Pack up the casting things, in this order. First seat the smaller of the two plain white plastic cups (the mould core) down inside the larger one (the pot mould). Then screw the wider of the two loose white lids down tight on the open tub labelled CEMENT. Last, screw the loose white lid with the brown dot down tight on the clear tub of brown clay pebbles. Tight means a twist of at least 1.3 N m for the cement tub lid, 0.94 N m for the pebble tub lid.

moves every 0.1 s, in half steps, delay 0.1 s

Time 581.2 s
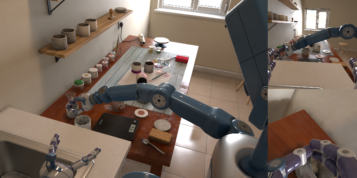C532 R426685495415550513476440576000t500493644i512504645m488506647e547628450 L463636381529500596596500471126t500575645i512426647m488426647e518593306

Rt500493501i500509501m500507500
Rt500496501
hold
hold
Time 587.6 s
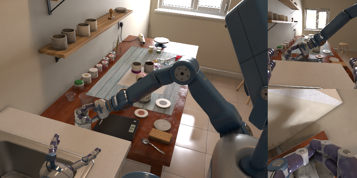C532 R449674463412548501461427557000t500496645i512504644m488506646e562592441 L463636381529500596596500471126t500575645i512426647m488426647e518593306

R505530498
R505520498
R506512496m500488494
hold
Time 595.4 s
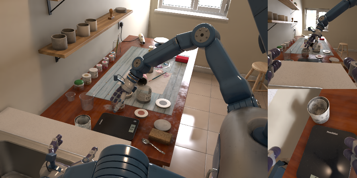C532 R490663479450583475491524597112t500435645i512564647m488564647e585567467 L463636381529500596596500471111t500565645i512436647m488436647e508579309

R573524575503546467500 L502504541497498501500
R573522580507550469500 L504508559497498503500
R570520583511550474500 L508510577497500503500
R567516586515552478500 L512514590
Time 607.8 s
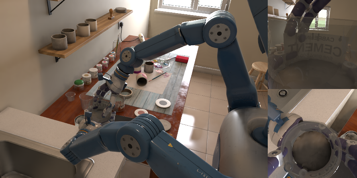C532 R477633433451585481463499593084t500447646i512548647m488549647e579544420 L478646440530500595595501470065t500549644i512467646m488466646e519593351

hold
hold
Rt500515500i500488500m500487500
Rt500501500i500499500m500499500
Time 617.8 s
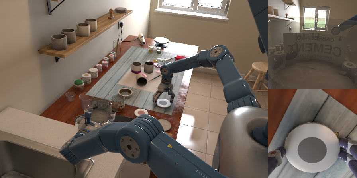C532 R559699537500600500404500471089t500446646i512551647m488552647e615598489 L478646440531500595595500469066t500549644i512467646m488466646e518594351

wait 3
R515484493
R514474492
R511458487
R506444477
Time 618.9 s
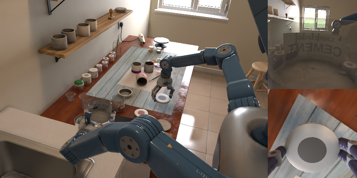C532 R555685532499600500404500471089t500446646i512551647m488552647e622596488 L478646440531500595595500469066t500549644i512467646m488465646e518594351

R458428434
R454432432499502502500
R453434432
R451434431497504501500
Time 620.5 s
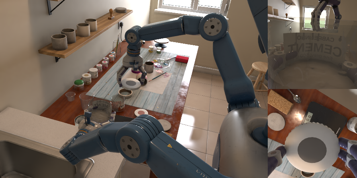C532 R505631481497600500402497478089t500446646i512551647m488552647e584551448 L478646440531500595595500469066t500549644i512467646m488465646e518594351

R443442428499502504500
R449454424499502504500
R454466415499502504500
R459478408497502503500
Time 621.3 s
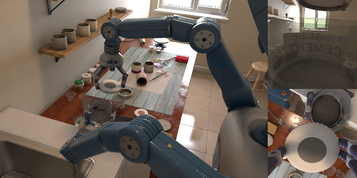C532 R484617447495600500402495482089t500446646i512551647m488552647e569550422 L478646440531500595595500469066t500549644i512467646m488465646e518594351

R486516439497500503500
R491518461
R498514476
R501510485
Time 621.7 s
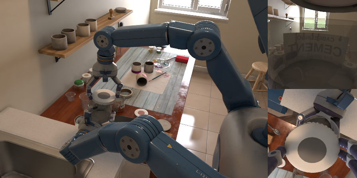C532 R479620434494600500402494483089t500446646i512551647m488552647e566551413 L478646440531500595595500469066t500549644i512467646m488465646e518594351

hold
hold
hold
hold
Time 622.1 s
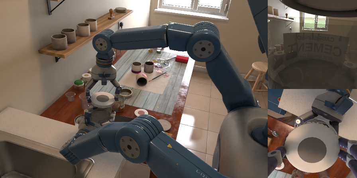C532 R479622433494600499402494482089t500446646i512551647m488552647e565552412 L478646440531500595595500469066t500549644i512467646m488466646e518594351

hold
hold
hold
hold
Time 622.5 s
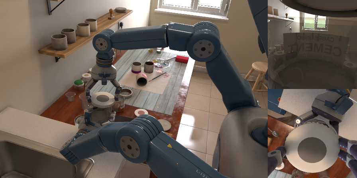C532 R479622433494600499402494482089t500446646i512551647m488552647e566552412 L478646440531500595595500469066t500549644i512467646m488466646e518594351

hold
hold
hold
hold
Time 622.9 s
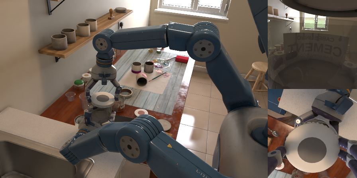C532 R479622433494600499402494482089t500446646i512551647m488552647e566552412 L478646440531500595595500469066t500549644i512467646m488466646e518594351

hold
hold
hold
hold
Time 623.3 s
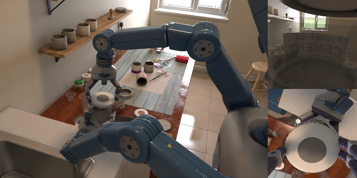C532 R479622433494600499402494482089t500446646i512551647m488552647e566552412 L478646440531500595595500469066t500549644i512467646m488466646e518594351

hold
R499510496500500500500
R493520495
R493520495
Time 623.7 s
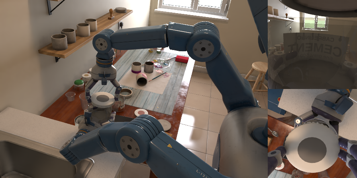C532 R479623433494600499402494483089t500446646i512551647m488552647e565552412 L478646440531500595595500469066t500549644i512467646m488465646e518594351

R497510497
R499502496500494500500
R499500496500488500500
R498500495500478500500
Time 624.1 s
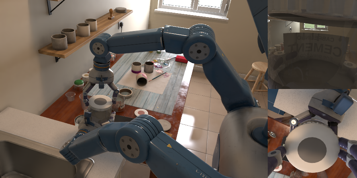C532 R476626432494600499402494481089t500446646i512551647m488552647e563554412 L478646440531500595595500469066t500549644i512467646m488465646e518594351

R498498495501470498500
R499498496501466496500
R503500497501466496500
R506500496502466494500
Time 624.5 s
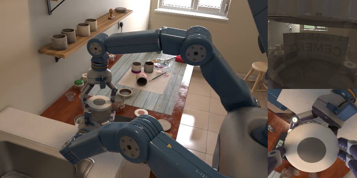C532 R475626432496600498407496463089t500445646i512550647m488551647e561556413 L477646440531500595595500469066t500549644i512466646m488465646e518594351

R506498496504466495500
R506500496503468497500
R508502496503470497500
R509500499501474496500
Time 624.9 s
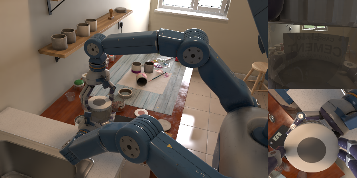C532 R475626432500600500418500442089t500445646i512550647m488551647e559558413 L478646440531500595595500469066t500549644i512466646m488465646e518594351

R509500499501478498500
hold
hold
hold
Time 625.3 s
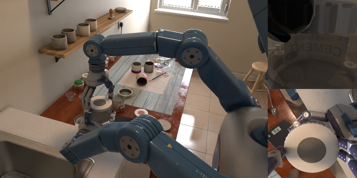C532 R476627432502600501428502431089t500445646i512550647m488551647e558558413 L478646440531500595595500469066t500549644i512467646m488465646e518594351

hold
hold
hold
hold
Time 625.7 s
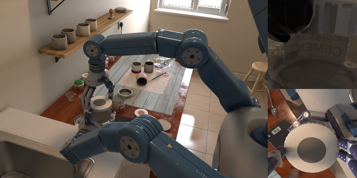C532 R476627432502600501428502431089t500445646i512550647m488551647e558558413 L478646440531500595595500469066t500549644i512467646m488465646e518594351

hold
hold
hold
hold
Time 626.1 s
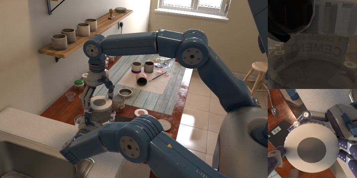C532 R476627432502600501428502431089t500445646i512550647m488551647e558558413 L478646440531500595595500469066t500549644i512467646m488465646e518594351

hold
hold
R505502498
R505504498502502501500
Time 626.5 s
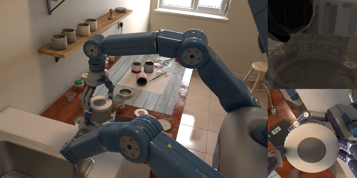C532 R476627432502600501428502431089t500445646i512550647m488551647e558558413 L478646440531500595595500469066t500549644i512467646m488465646e518594351

R505502498502522501500
R507500498500548500500
R507498498500580500500
R507498498502602501500
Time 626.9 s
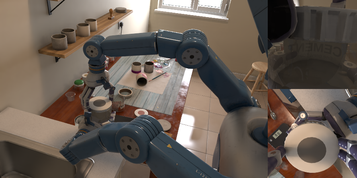C532 R475628432501600501417502444089t500445646i512550647m488551647e558558413 L478646440531500595595500469066t500549644i512466646m488465646e518594351

R505500498503616499500
R505500498501620498500
R507500498500618500500
R507500498500620500500
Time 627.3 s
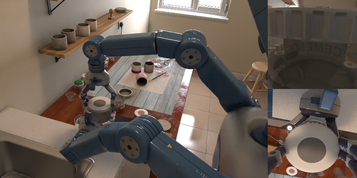C532 R475628432502600500402502519089t500445646i512550647m488551647e558559413 L478646440531500595595500469066t500549644i512466646m488465646e518594351

R507498498500618500500
R507498498500616500500
R507498498500618500500
R507498498500612500500
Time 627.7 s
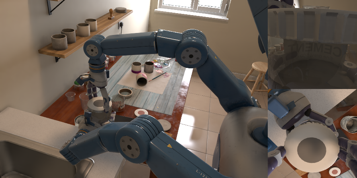C532 R475628433501600498449502586089t500445646i512550647m488551647e558558414 L478646440531500595595500469066t500549644i512467646m488465646e518594351

R508498496500572500500
R508498496500528500500
hold
hold
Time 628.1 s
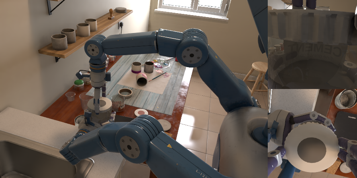C532 R475628433500600498500502600089t500445646i512550647m488551647e558558414 L478646440531500595595500469066t500549644i512467646m488465646e518594351

hold
hold
hold
hold
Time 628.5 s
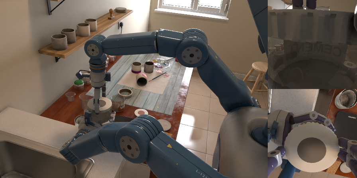C532 R475628433500600498500502600089t500445646i512550647m488551647e558558414 L478646440531500595595500469066t500549644i512467646m488465646e518594351

hold
hold
hold
hold
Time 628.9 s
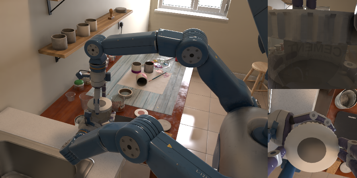C532 R475628433500600498500502600089t500445646i512550647m488551647e558558414 L478646440531500595595500469066t500549644i512467646m488465646e518594351

Rt500525499i500482499m500482499
Rt500512500i500492500m500491500
Rt500499500i500501500m500501500
Rt500497500i500502500m500502500
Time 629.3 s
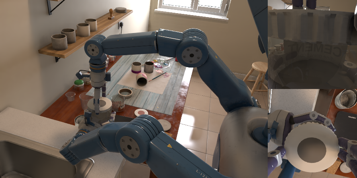C532 R475628433500600498500502600089t500445646i512551647m488551647e558558414 L478646440531500595595500469066t500549644i512467646m488465646e518594351

Rt500496500i500504500m500504500
Rt500494500i500507500m500507500
Rt500496500i500507500
Rt500499500i500504500m500504500
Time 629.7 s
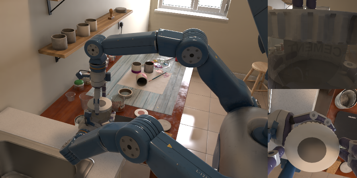C532 R475628433500600498500502600098t500440646i512555647m488556647e558558414 L478646440531500595595500469066t500549644i512466646m488465646e518594351

Rm500501500
hold
hold
R505500498502500501500
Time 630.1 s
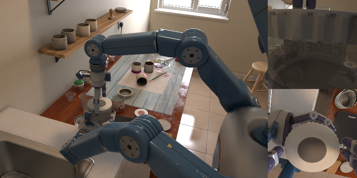C532 R475628433500600498500502600103t500439646i512559647m488559647e558558414 L478646440531500595595500469066t500549644i512466646m488465646e518594351

R508504496504500501500
R508508496504486501500
R508512496502462501500
R505512498500432500500
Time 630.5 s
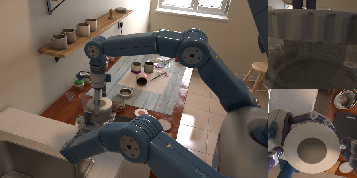C532 R476629433500600500497500600103t500439646i512559647m488559647e559558413 L478646440531500595595500469066t500549644i512466646m488465646e518594351

R505506498500404500500
R505500498500390500500
R506496496500386500500
R506496496500384500500
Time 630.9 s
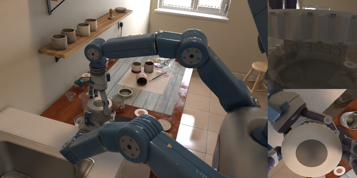C532 R475631433500600500440500580103t500439646i512559647m488559647e558558413 L478646440531500595595500469066t500549644i512466646m488465646e518594351

R506498496500384500500
R505498498500384500500
R506498496498384499500
R506498496498382499500
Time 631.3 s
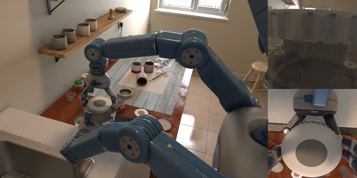C532 R475631432500600501401500510103t500439646i512559647m488559647e558558413 L478646440531500595595500469066t500549644i512466646m488465646e518594351

R506498496498382499500
R508498496500412500500
R508498496500458500500
R505498498499488502500
